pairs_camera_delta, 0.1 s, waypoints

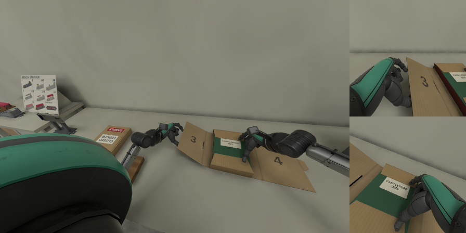R 305 141 529, -23 70 68, 30 -61 73, 77, tips 15 -19 119, 16 103 124, 6 43 75, -10 40 66, -22 40 60. L 38 101 586, 75 49 43, -6 71 -70, 41, tips 14 -8 118, 17 -85 119, 6 -44 75, -10 -40 66, -22 -39 60. Base. Camera 494, -9 -80 -59

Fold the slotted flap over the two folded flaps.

R: position x=-2 y=+8 z=+3 rotation rx=-0.9 ry=-0.3 rz=+0.1 grip=-14 thumb thumb_x=-1 thumb_y=+3 thumb_z=+2 index index_x=+0 index_y=-12 index_z=+2 middle middle_x=+0 middle_y=+0 middle_z=+0 ring ring_x=+0 ring_y=+0 ring_z=+0 little little_x=+1 little_y=+0 little_z=+0 | L: position x=+46 y=-30 z=-34 rotation rx=-3.2 ry=+5.3 rz=+5.7 grip=+1 thumb thumb_x=+1 thumb_y=+1 thumb_z=+0 index index_x=-2 index_y=+0 index_z=+0 middle middle_x=+0 middle_y=+0 middle_z=+0 little little_x=+1 little_y=+0 little_z=-1 | base forward=+0 left=+0 turn_left=+0.0
